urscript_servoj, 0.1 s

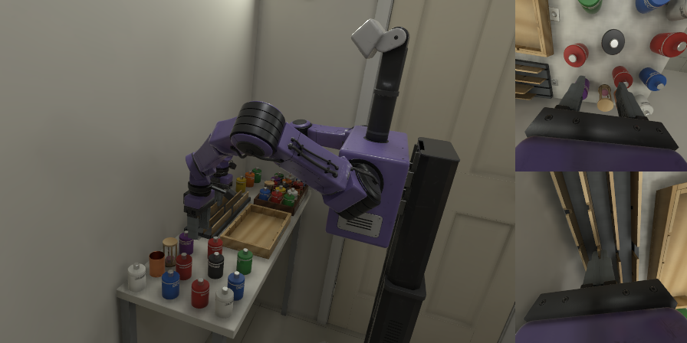R joints 86 24 79 70 -62 -92 -17, 591 -118 45, 0 0 -100, -100 -2 0, 3. L joints 134 35 32 107 -42 -66 62, 488 219 123, 0 0 -100, 0 100 0, 57. Torso joints 727. Base. Camera 38 1038 677, 31 -88 -36, -93 -36 9
servoj([1.5030, 0.4117, 1.3742, 1.2265, -1.0836, -1.5984, -0.2988]) # right
rq_move(248) # right
servoj([2.3331, 0.6147, 0.5508, 1.8738, -0.7317, -1.1484, 1.0873]) # left
rq_move(100) # left
set_torso([0.727])
set_base([0.000, 0.000, 0.0000])

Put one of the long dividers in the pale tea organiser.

servoj([1.5931, 0.4747, 1.3813, 1.3857, -1.0135, -1.6789, -0.1794]) # right
rq_move(255) # right
servoj([2.3341, 0.6154, 0.5500, 1.8759, -0.7335, -1.1470, 1.0881]) # left
set_base([0.000, 0.000, 0.0001])
